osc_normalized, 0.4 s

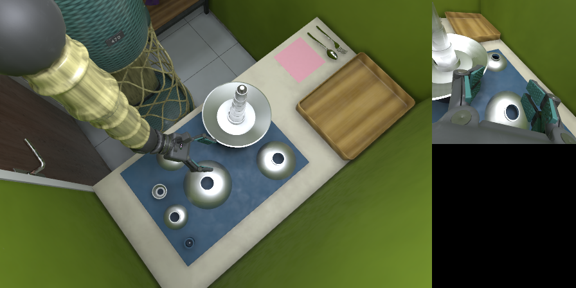R 627 10 231, 58 57 -58, 70 -71 1, 84. Camera 780 -78 1116, -18 15 -97, 63 78 0

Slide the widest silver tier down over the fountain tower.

[0.120, -0.296, -0.464, 0.001, -0.005, -0.126, -0.49]
